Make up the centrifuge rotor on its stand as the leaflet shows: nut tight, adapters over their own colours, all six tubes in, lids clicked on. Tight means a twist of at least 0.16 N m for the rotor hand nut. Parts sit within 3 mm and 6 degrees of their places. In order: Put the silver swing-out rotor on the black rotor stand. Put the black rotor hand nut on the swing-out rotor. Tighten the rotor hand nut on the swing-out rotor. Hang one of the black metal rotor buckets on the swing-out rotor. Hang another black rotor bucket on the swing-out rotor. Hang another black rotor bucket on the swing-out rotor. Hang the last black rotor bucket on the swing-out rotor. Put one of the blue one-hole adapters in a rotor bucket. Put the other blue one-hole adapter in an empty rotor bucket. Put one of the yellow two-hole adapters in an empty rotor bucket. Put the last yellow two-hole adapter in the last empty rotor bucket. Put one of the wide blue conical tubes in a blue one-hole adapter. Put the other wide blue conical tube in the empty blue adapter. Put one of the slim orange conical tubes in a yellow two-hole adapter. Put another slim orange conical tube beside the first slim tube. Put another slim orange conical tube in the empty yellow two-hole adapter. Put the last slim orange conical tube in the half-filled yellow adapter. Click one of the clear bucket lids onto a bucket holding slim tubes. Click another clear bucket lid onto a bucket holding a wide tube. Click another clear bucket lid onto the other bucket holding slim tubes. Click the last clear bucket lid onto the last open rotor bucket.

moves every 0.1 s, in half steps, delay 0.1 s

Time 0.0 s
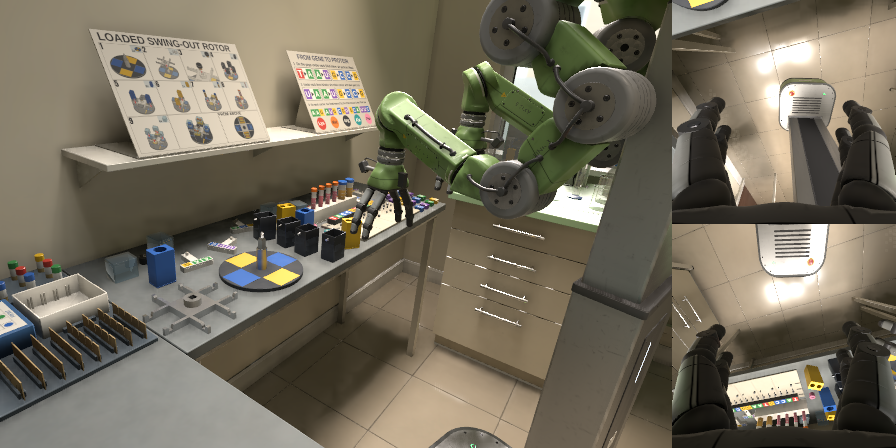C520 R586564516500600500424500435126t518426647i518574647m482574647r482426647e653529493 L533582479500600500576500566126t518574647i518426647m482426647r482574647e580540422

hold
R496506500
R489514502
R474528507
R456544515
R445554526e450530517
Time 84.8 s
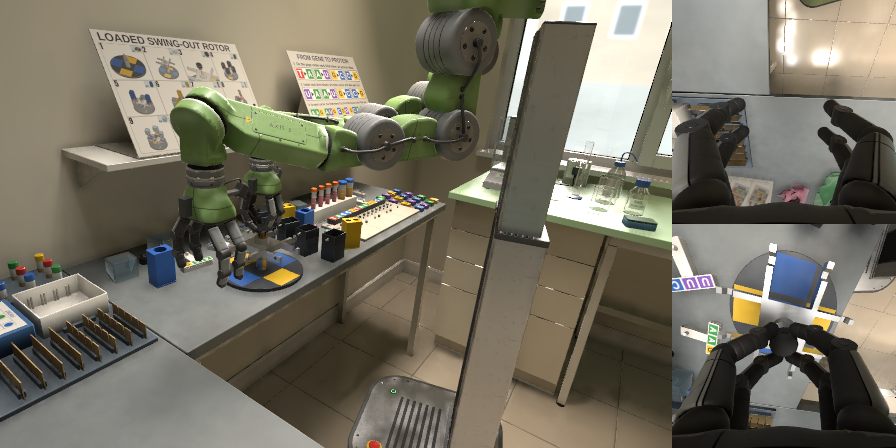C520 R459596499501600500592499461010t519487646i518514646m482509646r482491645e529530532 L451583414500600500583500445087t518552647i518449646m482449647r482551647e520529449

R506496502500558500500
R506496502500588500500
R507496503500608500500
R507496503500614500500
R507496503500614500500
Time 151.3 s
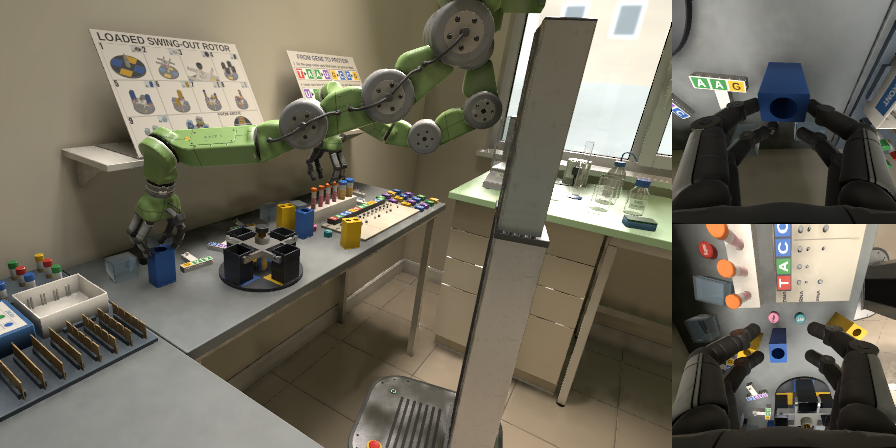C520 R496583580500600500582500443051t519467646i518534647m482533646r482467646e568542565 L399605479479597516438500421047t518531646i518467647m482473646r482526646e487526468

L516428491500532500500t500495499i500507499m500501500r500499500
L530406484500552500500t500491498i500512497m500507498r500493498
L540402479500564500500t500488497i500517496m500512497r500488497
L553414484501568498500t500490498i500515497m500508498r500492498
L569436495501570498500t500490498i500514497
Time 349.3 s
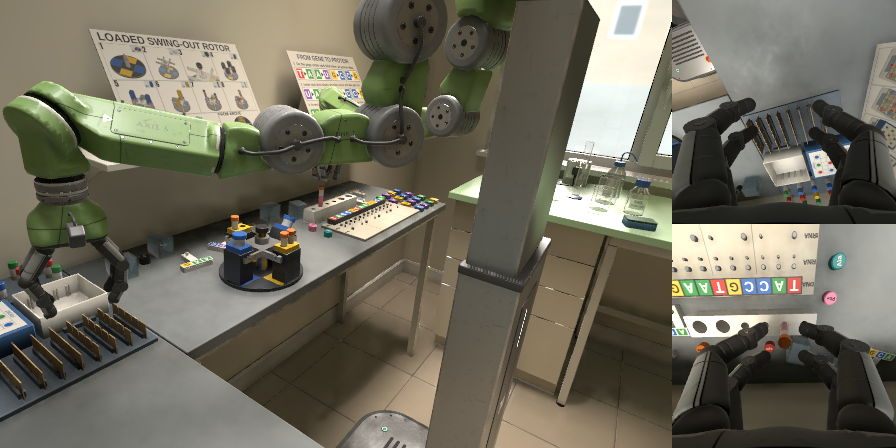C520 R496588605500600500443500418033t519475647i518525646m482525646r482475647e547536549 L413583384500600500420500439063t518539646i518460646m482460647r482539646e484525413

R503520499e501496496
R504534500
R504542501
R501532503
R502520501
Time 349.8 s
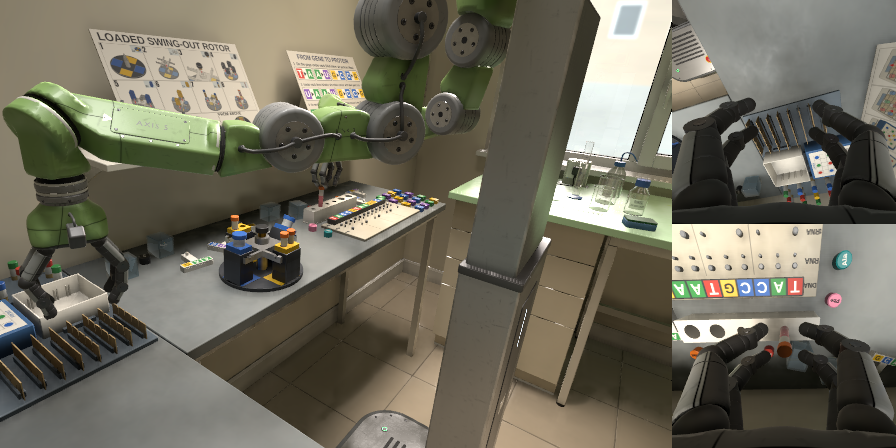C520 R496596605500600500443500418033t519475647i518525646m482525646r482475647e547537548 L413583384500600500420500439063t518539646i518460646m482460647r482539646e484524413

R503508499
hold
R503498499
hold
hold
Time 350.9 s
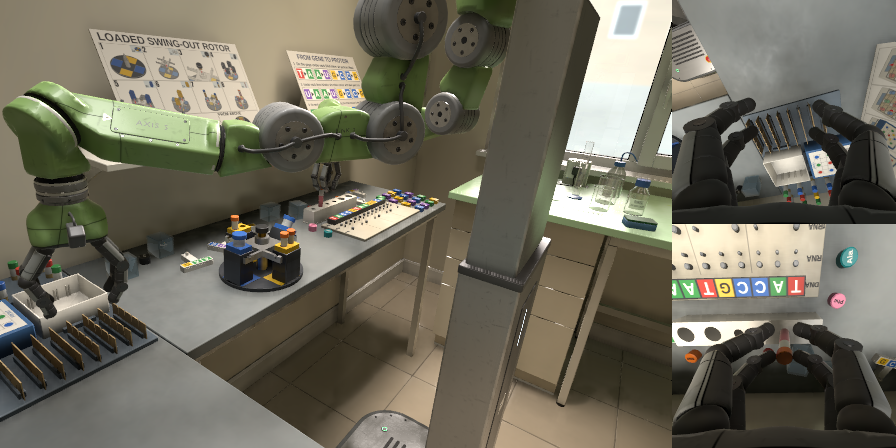C520 R496597605500600500443500418021t519481646i518518646m482519646r482482646e547538548 L413582384500600500420500439063t518539646i518460646m482460647r482539646e484524413

Rt500505499i500494499m500493498r500507498
Rt500510497i500486495m500486495r500514495
Rt500512495i500482493m500481492r500520492
Ri500486494r500519492
Rt500505498i500493497
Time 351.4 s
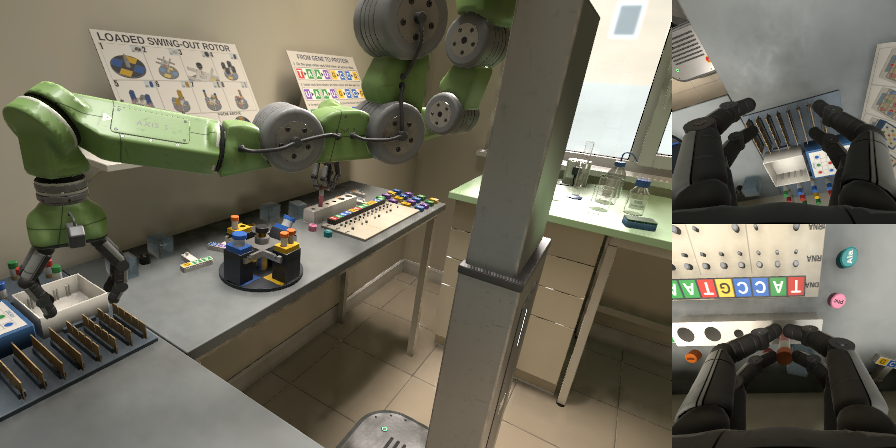C520 R496597605500600500443500418000t519492643i518504642m482516646r482485646e547538548 L413583384500600500420500439063t518539646i518460646m482460647r482539646e484524413

Rt500501500i500499500m500486495r500514495
Rt500494502i500509503m500496499r500504499
Rt500493503i500510505m500498501r500501501
hold
hold
Rm500496500r500503500
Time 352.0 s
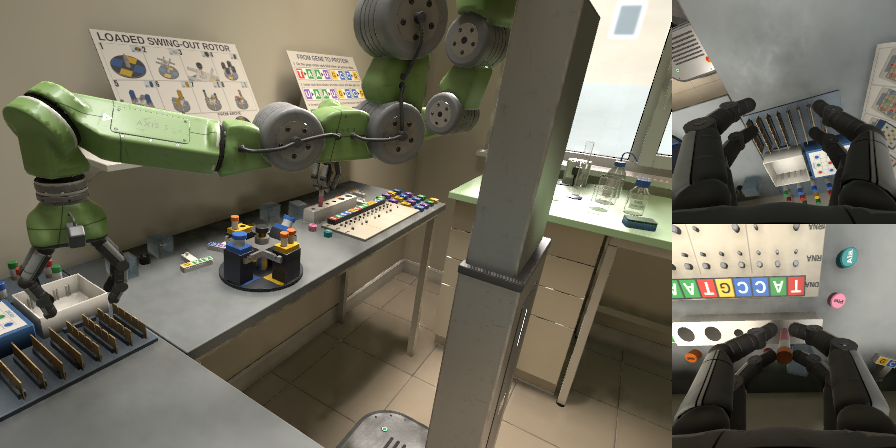C520 R496597605500600500443500418012t519485646i518514646m482517647r482483647e547538548 L413583384500600500420500439063t518539646i518460646m482460647r482539646e484524413

R503492499m500496499r500504499
R502480501
R502466501m500495498r500505498
R503454499r500506498
R508452497
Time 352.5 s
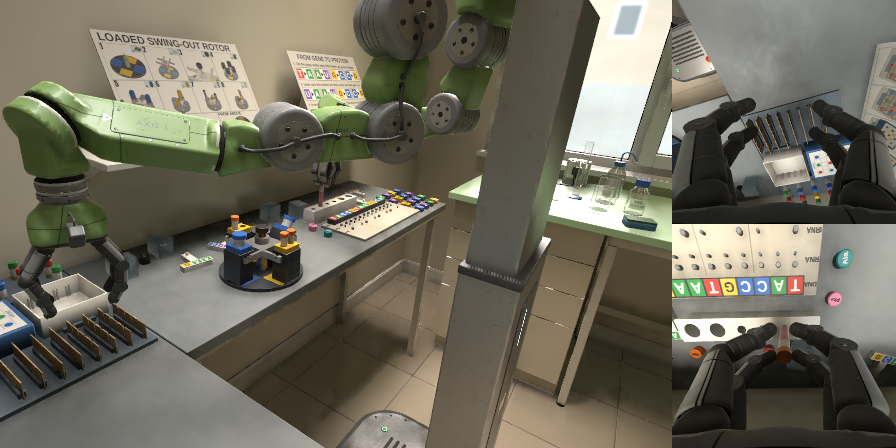C520 R496591605500600500443500418013t519485646i518514647m482517647r482483647e547535548 L413583384500600500420500439063t518539646i518460646m482460647r482539646e484524413

R513452494500498500500m500495498r500506498
R522458483500492500500m500494498r500507498
R532464467500488500500
R523472447498484499500r500507497
R496476423498480499500m500493498r500508497
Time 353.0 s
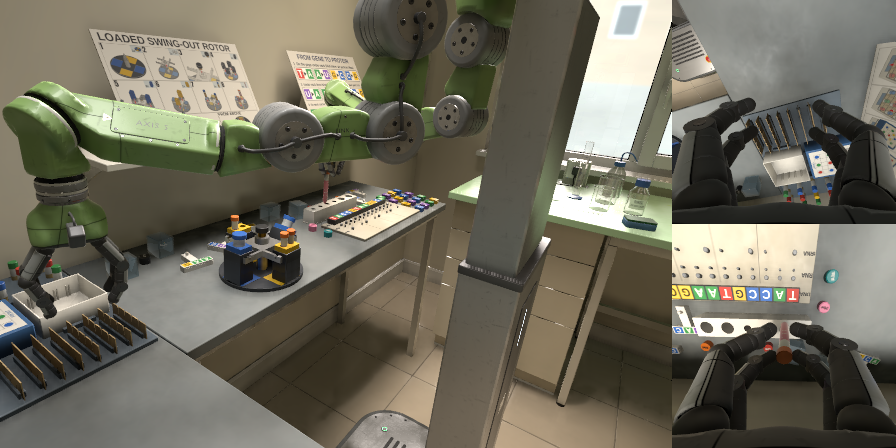C520 R501580598500600501450500413013t519485646i518514647m482517647r482483647e552534542 L413582384500600500420500439063t518539646i518460646m482460647r482539646e484524413

R468478410498476499500e500502457
R453480406498472499500e489500461
R443484409498470499500m500492497r500508497e482496469
R441484410498468499500
R442484411498468499500m500491497r500509497
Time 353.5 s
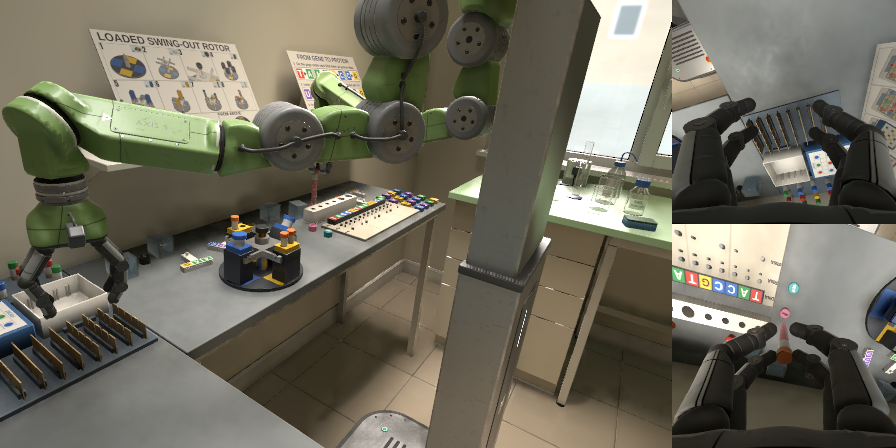C520 R488575574500600501474501403013t519485646i518514647m482517647r482484647e549534532 L413583384501600500420500439063t518539646i518460646m482460647r482539646e484524413

R444484412497468501500
R444484412499466502500m500491497
R442482411499466502500
R442482411497468501500m500490496r500510497
R444482412497468501500
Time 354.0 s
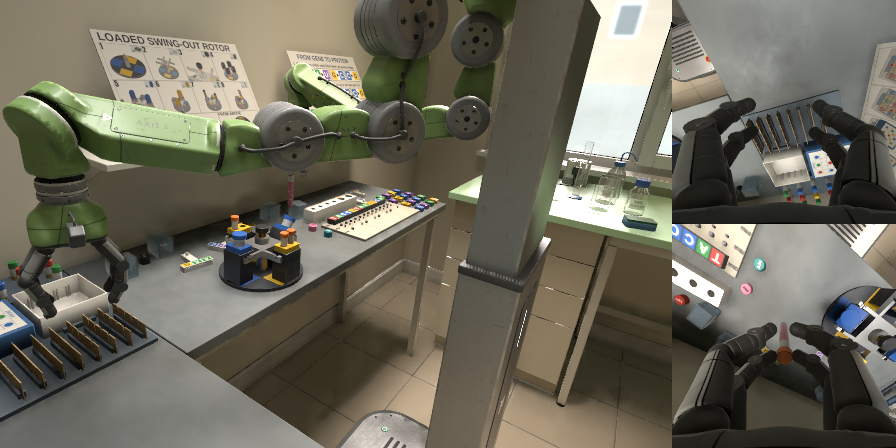C520 R472571550500600500505500400013t519485646i518514647m482516647r482484647e542530525 L413583384500600500420500439063t518539646i518460646m482460647r482539646e484524414

R444482412499468502500
R444482414499470502500m500490496r500511496
R444484414500472500500
R444484414500474500500m500489496
R448488418497476501500r500512496
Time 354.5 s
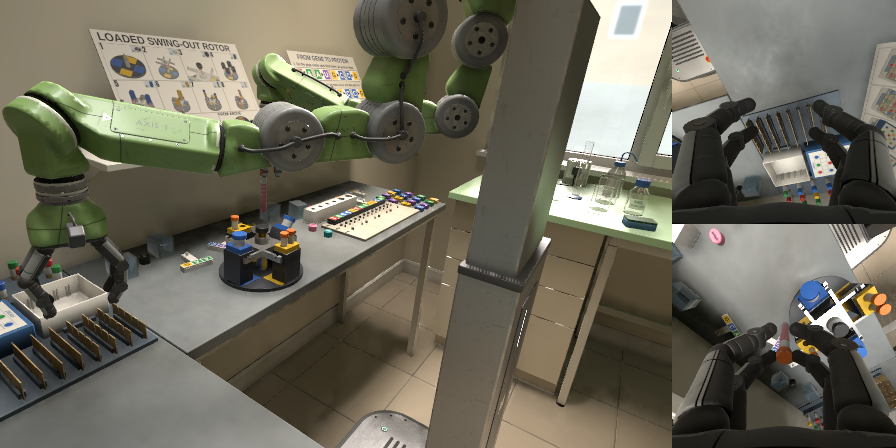C520 R455567526501600501532501405013t519485646i518514647m482516647r482484647e529524518 L413583384500600500420500439063t518539646i518460646m482460647r482539646e484524414

R456496427497480501500
R470506450499486502500
R485512473499492502500m500488496r500513495
R497512492499496502500
hold
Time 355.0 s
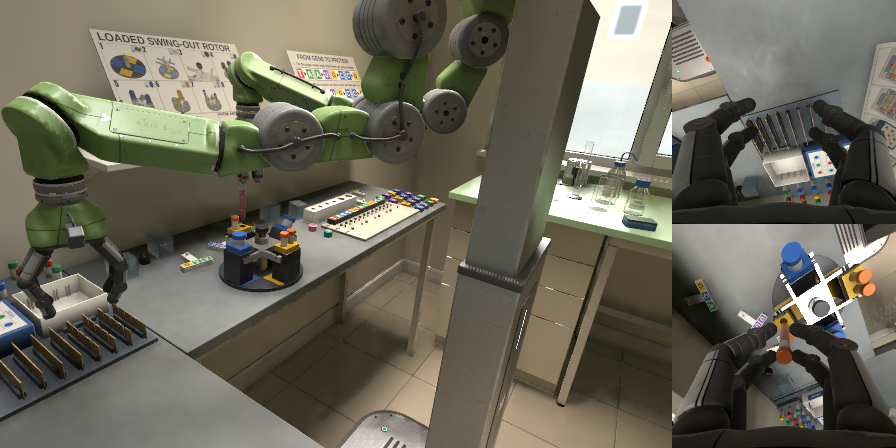C520 R447569514501600500543500410013t519485646i518514647m482516647r482484647e523523513 L413583384500600500420500439063t518539646i518460646m482460647r482539646e484524414

R504500501r500513495
Rm500487496
Rr500514495
hold
Rm500486495
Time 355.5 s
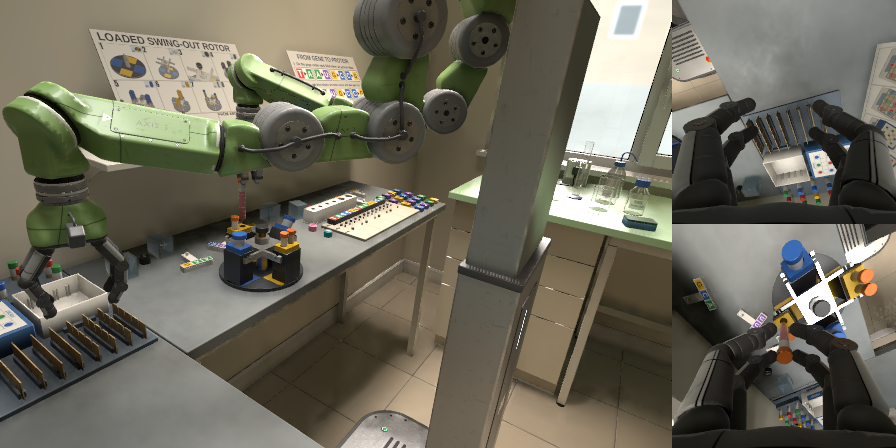C520 R447569514500600500543500410013t519485646i518514647m482516647r482484647e523523513 L413583384500600500420500439063t518539646i518460646m482460647r482539646e484524414

hold
Rr500514495
hold
Rm500485494
R504506501r500515495
R503516503496500500500
R505528504m500485494
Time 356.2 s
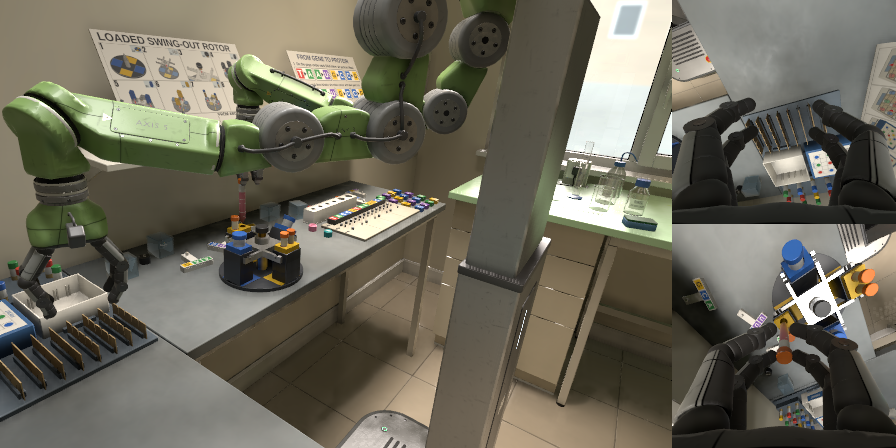C520 R447571515500600499543499410013t519485646i518514647m482516647r482484647e523524513 L413583384500600500420500439063t518539646i518460646m482460647r482539646e484524414

R503534503r500515494
R504546501m500484494
R504556500500500500500r500516494
R504564500
R503564499
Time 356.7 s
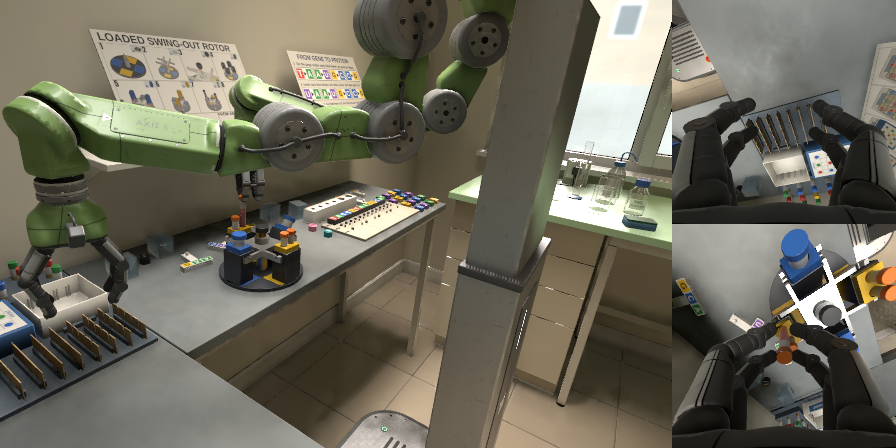C520 R448584515501600498543498410013t519485646i518514647m482516647r482484647e524530514 L413583384500600500420500439063t518539646i518460646m482460647r482539646e484524414

R502552501m500483493r500516493
R504536501
R504520501
Rr500516493
hold
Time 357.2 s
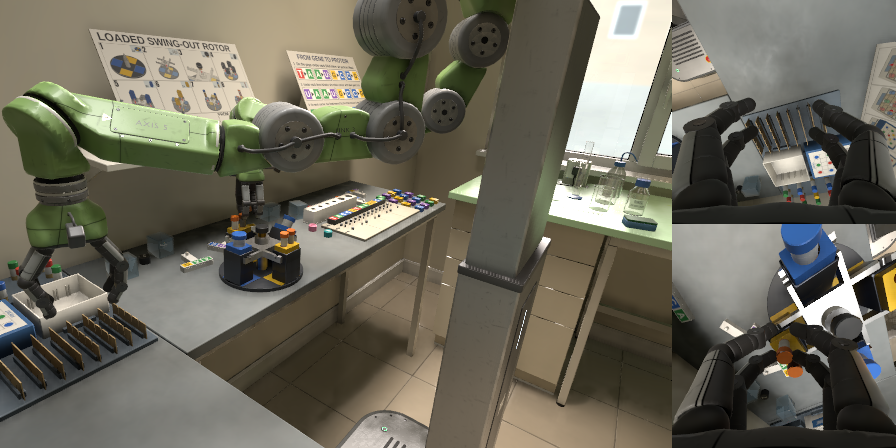C520 R448593515501600498543498410013t519485646i518514647m482516647r482484647e525533514 L413583384500600500420500439063t518539646i518460646m482460647r482539646e484524414

Rm500482493r500517493
hold
hold
Rt500497500i500504500m500485493r500514493 L500500515502500501500t500497500i500503500m500503500r500497500
Rt500493500i500507500m500490494r500509494 L500502534503498503500i500505500m500505500r500495500
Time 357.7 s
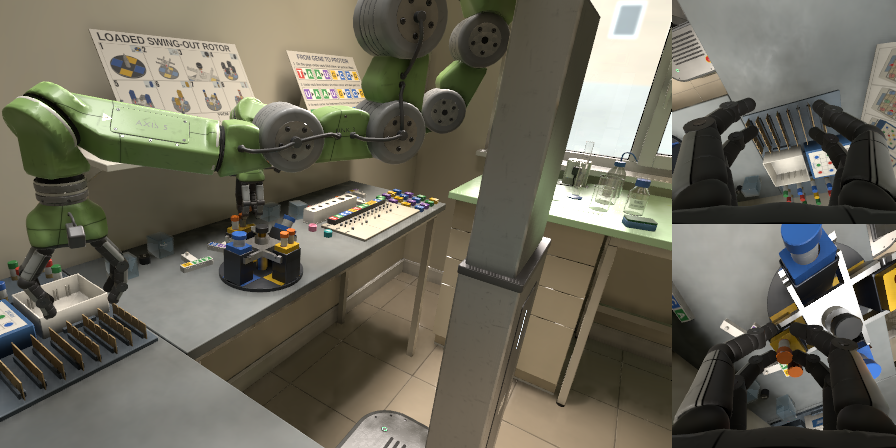C520 R448594515501600498543498410014t519485646i518515647m482516647r482484647e525533514 L413583385500600500420500439062t518539646i518461646m482461647r482539646e484524414

Ri500507500m500491494r500508494 L495508562505496504500t500489499i500516498m500516498r500484498
Rm500492494r500507495 L492512587508496507500t500498500i500503500m500503500r500497500
Rm500493496 L489514599512494509500t500501500i500498500m500498500r500502500
R503496499m500494497r500506498 L490516601513494510500
R503488499m500496498r500505498 L490516601513494511500
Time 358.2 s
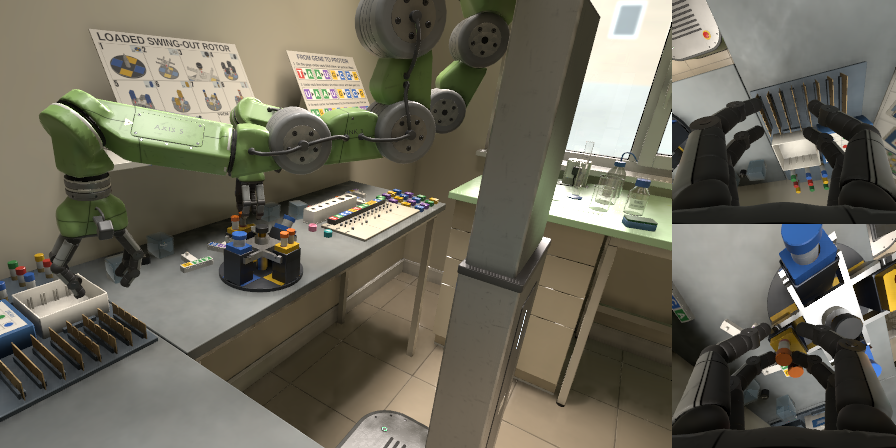C520 R448593515501600498543498410027t519478646i518522647m482516644r482483644e525533514 L410586407494600508423500436054t518535646i518465646m482466647r482534646e489527421

R502480501m500496499r500504499 L489516601513492511500
R506474502m500497500r500503500 L488514603515492512500
R509472506m500498500r500502500 L490514601516492513500
R516478519m500499500r500502500 L490516601516492515500
R527486536m500499500r500501500 L490516601514492514500
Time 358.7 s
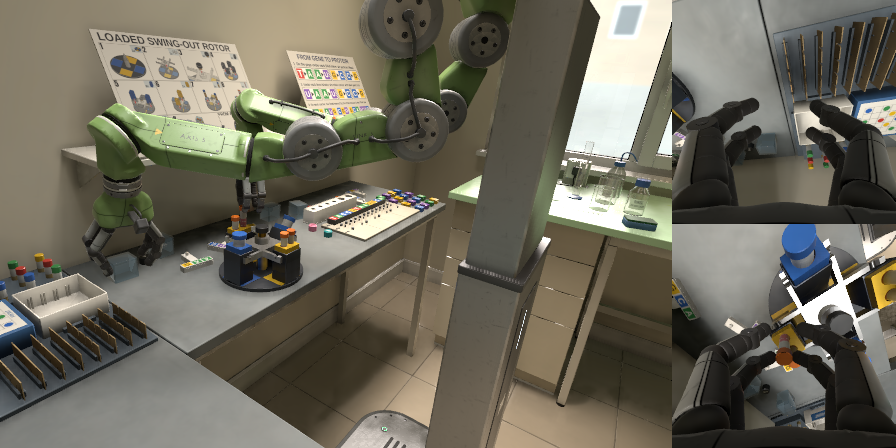C520 R449588517500600498543498410027t519478646i518522647m482517645r482483645e526532514 L406591435482596519428500430056t518536646i518464646m482464647r482536646e495531428

R543488560m500500501r500500501 L490514603514492514500
R557490580m500504502r500496502 L490514603515492517500
R563494587m500505502r500495502 L490516603515492517500
R562494589r500496501 L490516601513492516500
R562492589 L489516601513492516500
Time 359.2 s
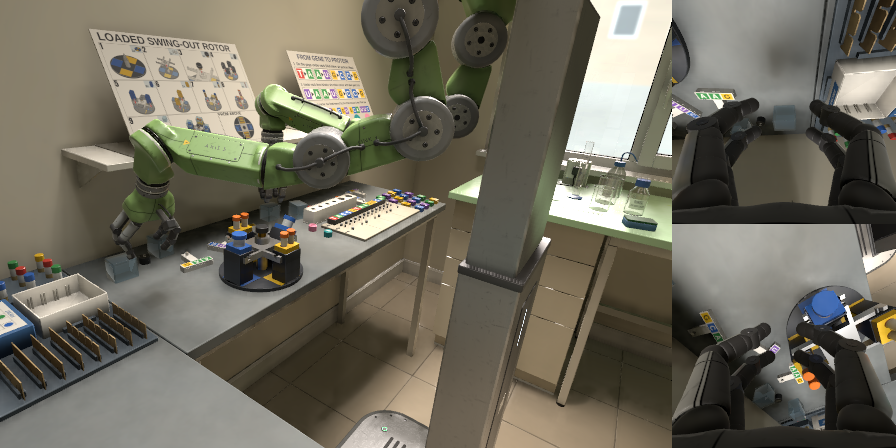C520 R463586537500600498543498410027t519478646i518522647m482520647r482480647e537536521 L402595463468590528434500425056t518536646i518464646m482464647r482536646e499536434

R563492587e534516528 L487516600513492516500e504508512
R563494587m500501500 L488516603513492516500
R564494589 L488516603511492515500
R562492589 L488514603510494513500
R561492586 L489514601510494513500
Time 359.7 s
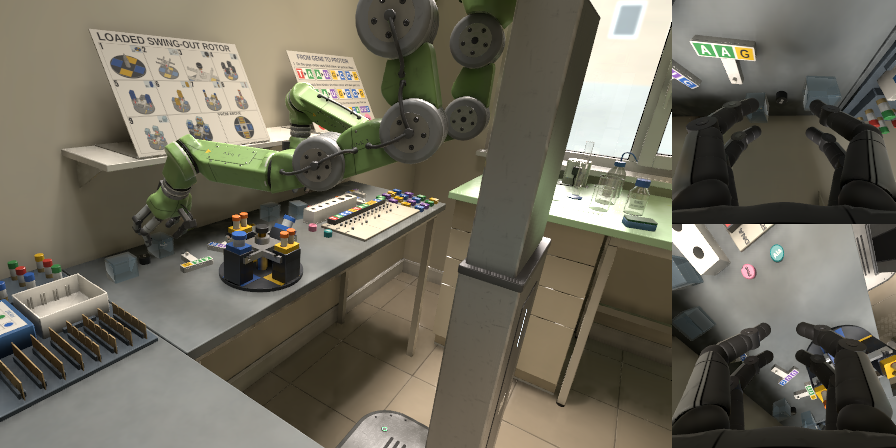C520 R479584560500600498543498410027t519478646i518522647m482522647r482479647e546539529 L398600491455582534439500420056t518536646i518464646m482464647r482536646e498538441

R556494578 L490514591508494512500
R547494566 L492512576507496509500
R534496545 L492508553504498506500
R522496526 L497504531502498505500
R511496511 L499500513
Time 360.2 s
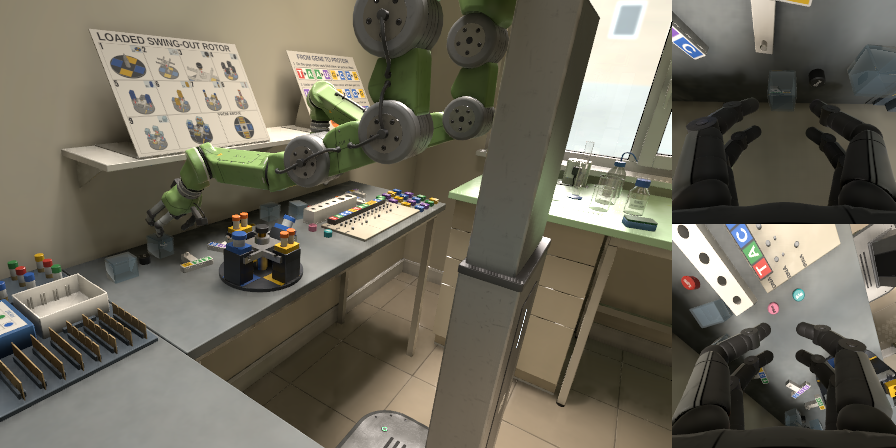C520 R490583576500600498543498410027t519478646i518522647m482522647r482479647e550539533 L395603509448577537442500418056t518536646i518464646m482464647r482536646e494539448

hold
hold
hold
hold
hold
hold
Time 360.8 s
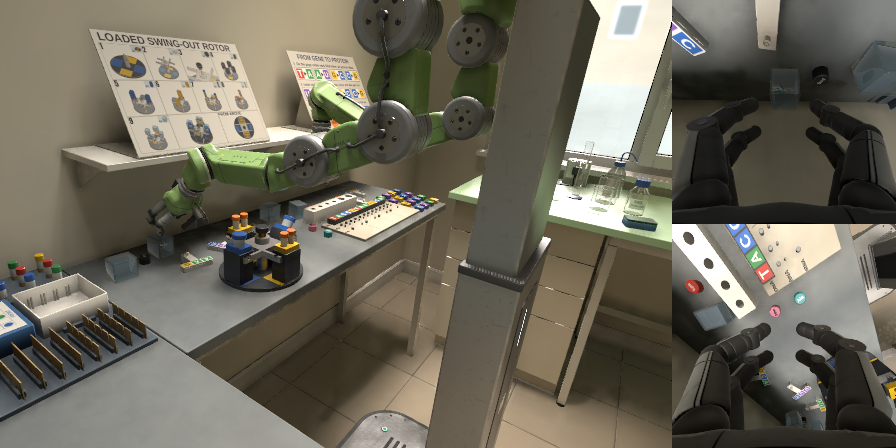C520 R490583576501600498543498410027t519478646i518522647m482522647r482479647e550539533 L395603510447577537442500418056t518536646i518464646m482464647r482536646e494539448

R501498498 L501498496
R500498496
L501500496
hold
hold
hold
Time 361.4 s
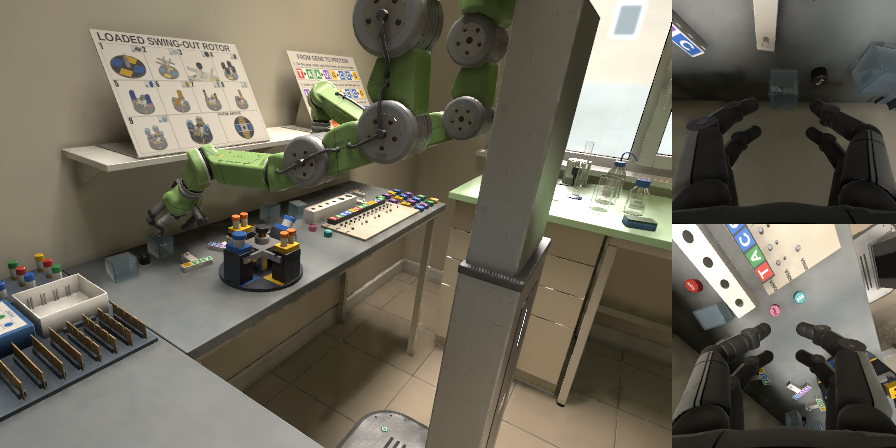C520 R490583576501600498543498410027t519478646i518522647m482522647r482479647e550539533 L395603509447577537442500418056t518536646i518464646m482464647r482536646e494539448

L497508503
L491522507500498500500
L482538514
L473550520500498500500
L470550521
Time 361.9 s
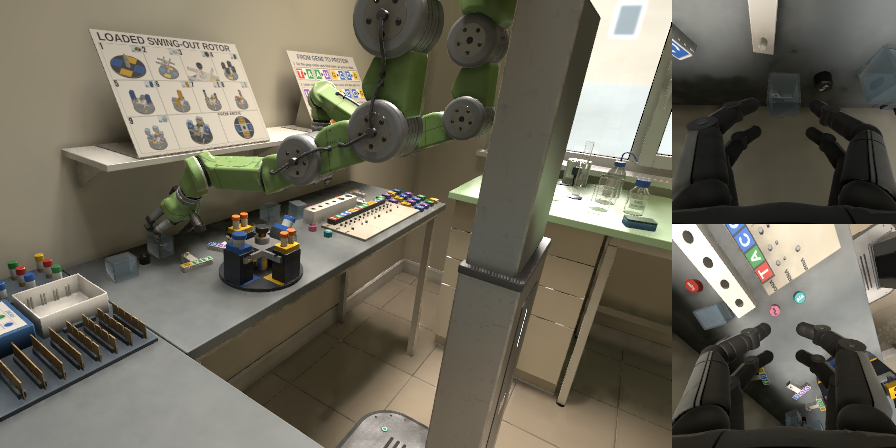C520 R490583576501600498543498410027t519478646i518522647m482522647r482479647e550539533 L391611512447577536444500417056t518536646i518464646m482464647r482536646e488540452

L471544519
L480530514
L489516506
L497506501
hold
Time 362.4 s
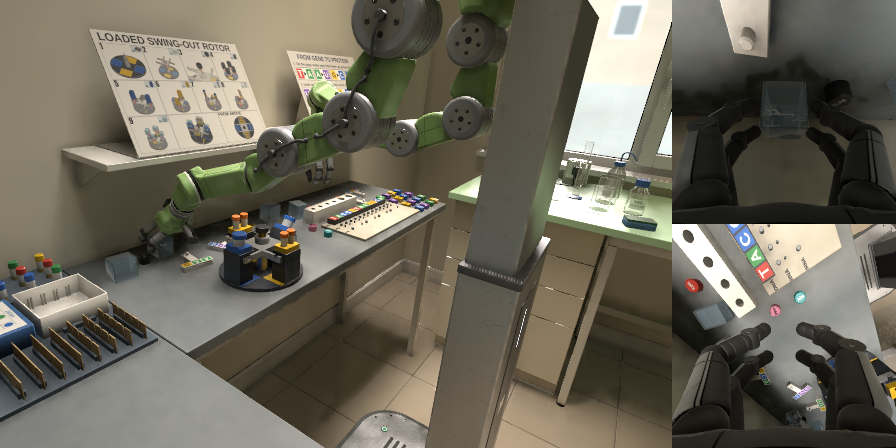C520 R490583576501600498543498410027t519478646i518522647m482522647r482479647e550539533 L386619516447577536444500417056t518536646i518464646m482464647r482536646e479538457

hold
hold
hold
Lt500495500i500505500m500505500r500495500
Lt500490500i500510500m500510500r500490500
Lt500493499i500510498m500511498r500490498
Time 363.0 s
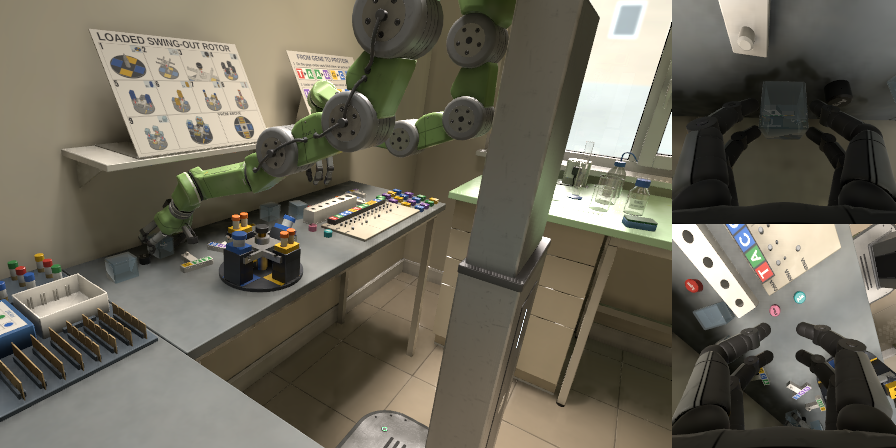C520 R490583576501600498543498410027t519478646i518522647m482522647r482479647e550539533 L386619516447577536444500417051t518534646i518466646m482466647r482534646e479538457

Lt500499500i500501500m500501500r500499500
Lt500494499i500509498m500509498r500491498
Lt500482495i500524493m500524493r500475493
Lt500472490i500538485m500538484r500462485
Lt500471489i500540483m500540482r500461483
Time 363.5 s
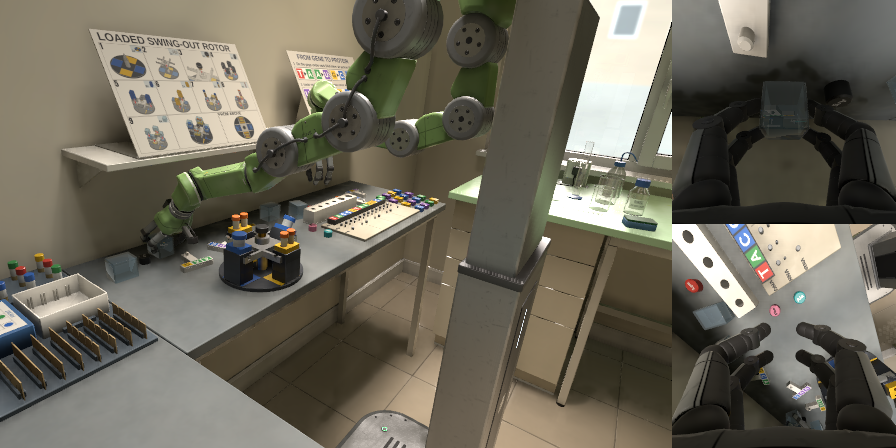C520 R490583576501600498543498410027t519478646i518522647m482522647r482479647e550539533 L386619516447577536444500417040t518528646i518472646m482472646r482528646e479538457

Lt500472489
Li500539483
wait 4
L503488499
L503474497
L512452492
L526430482
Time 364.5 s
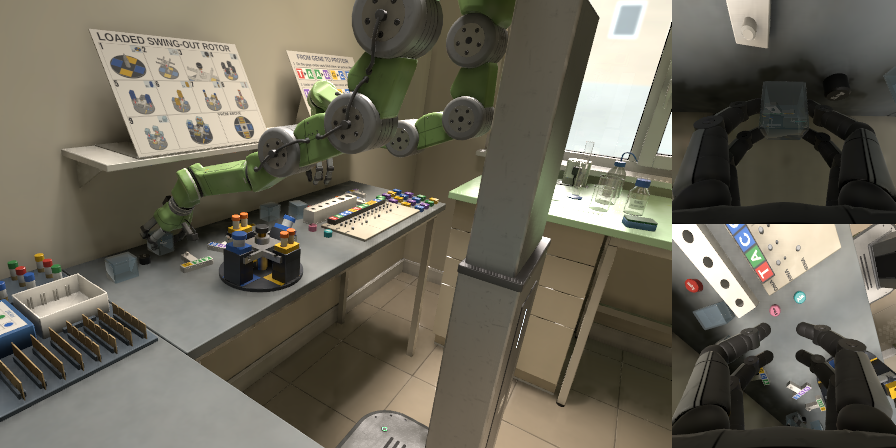C520 R490583576501600498543498410027t519478646i518522647m482522647r482479647e550539533 L387614515447577536444500417040t518528646i518472646m482472646r482528646e482538455

L545418477
L561416476
L571426483500492500500
L572438492501478498500
R502500501 L566452500501466498500
